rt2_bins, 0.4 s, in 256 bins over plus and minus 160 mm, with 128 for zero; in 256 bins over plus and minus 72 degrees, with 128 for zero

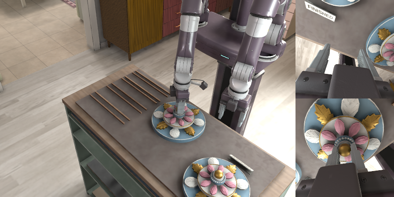R 408 57 972, -1 -1 -100, -62 -79 2, 29. L 361 273 1034, 0 0 -100, 25 -97 0, 67. Base. Camera 1132 648 1834, -51 -56 -66, -74 67 0

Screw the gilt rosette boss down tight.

0 128 128 128 127 127 60 193 128 128 128 128 128 128 74 128 128 128
